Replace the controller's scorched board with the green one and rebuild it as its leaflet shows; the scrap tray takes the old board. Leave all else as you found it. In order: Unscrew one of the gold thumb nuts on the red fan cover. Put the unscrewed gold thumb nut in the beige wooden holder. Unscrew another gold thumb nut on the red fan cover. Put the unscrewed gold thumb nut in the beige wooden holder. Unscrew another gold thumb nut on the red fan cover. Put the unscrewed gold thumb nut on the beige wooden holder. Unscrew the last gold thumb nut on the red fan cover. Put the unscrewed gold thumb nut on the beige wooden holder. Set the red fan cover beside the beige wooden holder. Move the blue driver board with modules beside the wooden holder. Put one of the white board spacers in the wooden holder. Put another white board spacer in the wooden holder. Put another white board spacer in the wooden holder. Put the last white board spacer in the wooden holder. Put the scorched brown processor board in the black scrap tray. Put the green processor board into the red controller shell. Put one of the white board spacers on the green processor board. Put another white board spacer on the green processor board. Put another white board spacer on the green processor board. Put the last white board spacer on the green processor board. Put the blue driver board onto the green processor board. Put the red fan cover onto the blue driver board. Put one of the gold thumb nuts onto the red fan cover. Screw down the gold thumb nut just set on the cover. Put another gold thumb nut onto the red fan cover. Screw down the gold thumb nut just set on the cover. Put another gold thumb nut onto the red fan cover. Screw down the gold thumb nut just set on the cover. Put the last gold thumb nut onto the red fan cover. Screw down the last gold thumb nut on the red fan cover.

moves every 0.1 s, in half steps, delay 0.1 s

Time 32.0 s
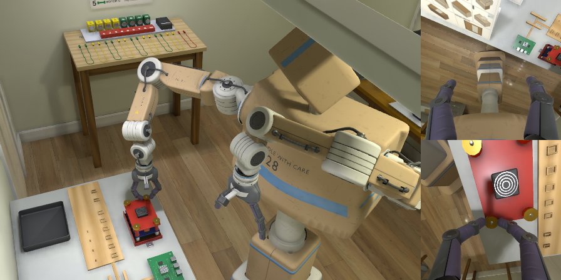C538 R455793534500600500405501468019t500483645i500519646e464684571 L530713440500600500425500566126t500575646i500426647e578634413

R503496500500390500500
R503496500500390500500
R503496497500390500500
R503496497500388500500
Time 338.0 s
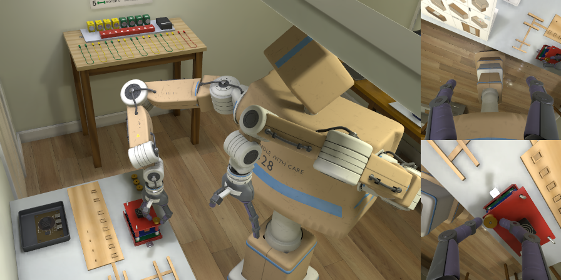C538 R467793506501600500404501529031t500476646i500523646e452692548 L527713441500600500426500567126t500575646i500426647e574634414

Rt500505500i500496500
hold
Rt500505500i500496500
Rt500501500i500496500
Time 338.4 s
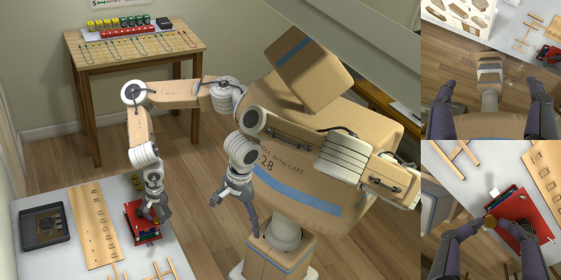C538 R467793506501600500404501530023t500480646i500520646e452692548 L527713441500600500426500567126t500575646i500426647e574634414

Ri500496500
Ri500496500
Rt500505498i500496498
Rt500510497i500490496
Rt500513495i500485494
Rt500512496
R503496500500524500500
R503496500500566500500
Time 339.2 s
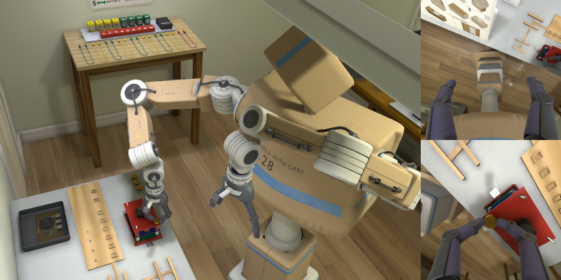C538 R467793506501600500407501537019t500482646i500517646e452693548 L527713441500600500426500567126t500575646i500426647e574634414

R503496500500592500500
R503496500501602502500
R503496500501602502500
R503496500498604501500
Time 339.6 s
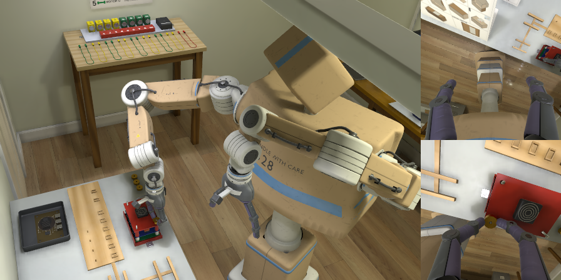C538 R467793506501600500456500590019t500482646i500517646e453694549 L527713441500600500426500567126t500575646i500426647e574634414

R501496502498602501500
R501496502500604500500
R501496502501602502500
R503496500501604502500e499500496
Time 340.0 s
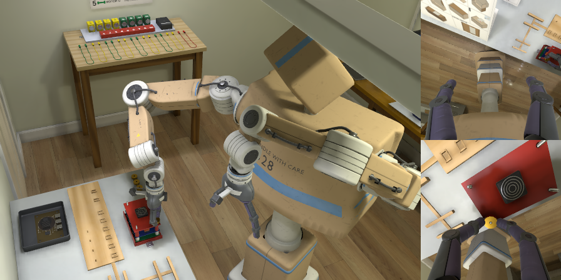C538 R467793506500600499532500595019t500482646i500517646e453695550 L527713441500600500426500567126t500575646i500426647e574634414

R503496500500602500500
R501496502500602500500
R501496502500604500500
R501496502500604500500
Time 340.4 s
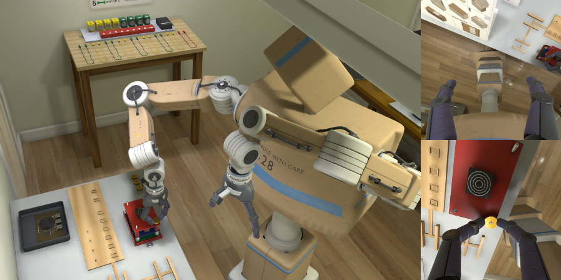C538 R467793506500600499589500545019t500482646i500518646e454696551 L527713441500600500426500567126t500575646i500426647e574634414

R501496502500602500500
R503496500500602500500
R503496500500604500500e499500496
R503496500500604500500
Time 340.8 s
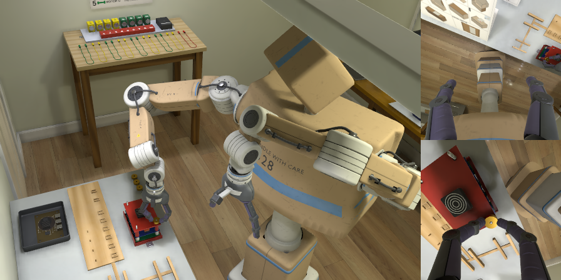C538 R467793506500600499595500469019t500482646i500518646e454697551 L527713441500600500426500567126t500575646i500426647e574634414

R503496500500602500500
R503496500502606499500
R503496500502602499500
R503496500500602500500
